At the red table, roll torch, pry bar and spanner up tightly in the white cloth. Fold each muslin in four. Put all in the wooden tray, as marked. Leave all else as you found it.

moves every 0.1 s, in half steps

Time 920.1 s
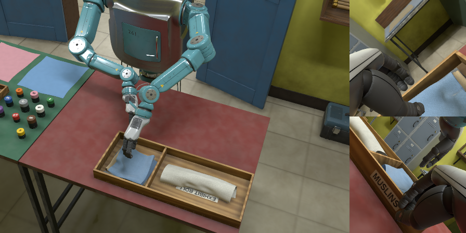C545 R476803535504591458509458410004t515537624i521556625m504556625e410767618 L477786490495599484533517593035t515478624i521428625m504428625e540722567

L506488513m500499500
L502496506504500499500
hold
hold
R493494508t500498500i500502500m500502500 L503498507t500502500i500499500m500499500
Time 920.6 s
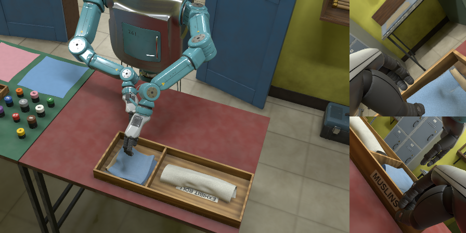C545 R476803535504591458509458410004t515537624i521556625m504556625e410767618 L478785492496599487533514593036t515479624i521427625m504427625e541720567

R485488517500498500500t500497500i500503500m500503500 L509494518502500499500t500503500i500498500m500498500
R480484524500496500500t500495500i500505500m500505500 L513490526506500498500t500504500i500496500m500496500
R477482526500494500500t500498500i500502500m500502500 L514488530509500498500t500502500i500498500m500498500
R474482529t500494500i500506500m500506500 L515486534509500498500t500505500i500495500m500495500e523474507
R473480530502496499500t500498500i500502500m500502500 L517488537507500497500t500502500i500498500m500498500
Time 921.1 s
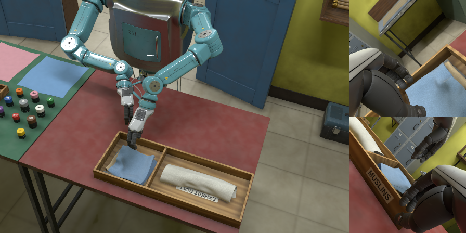C545 R470799542505591458512458410016t515532624i521562625m504562625e401766621 L481782500497600492534508594046t515484624i521423625m504423625e547716568

R472478533502494499500t500493500i500507500m500507500e454488514 L516486539507500497500t500506500i500494500m500494500
R472478533500494500500t500498500i500502500m500502500e454486514 L516488536510500497500t500502500i500499500m500498500
R471480534500494500500t500493500i500507500m500507500e457488517 L516488536510500497500t501507500i500494500m500494500
R468482534t500498500i500501500m500502500e455490521 L517488537507500497500t501502500i500499500m500499500
R462478539503494500500t500493500i500506500m500507500e449484523 L517490537507500497500t500507500i500493500m500494500
